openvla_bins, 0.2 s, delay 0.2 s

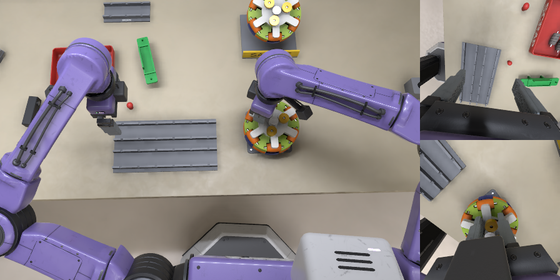R 132 -70 924, 0 29 96, 44 -86 26, 32. L -216 -69 840, 0 29 96, -3 -96 29, 94. Base. Camera 963, 0 -29 -96

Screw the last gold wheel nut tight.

131 127 128 127 151 207 56 128 128 128 128 128 128 255 128 128 128
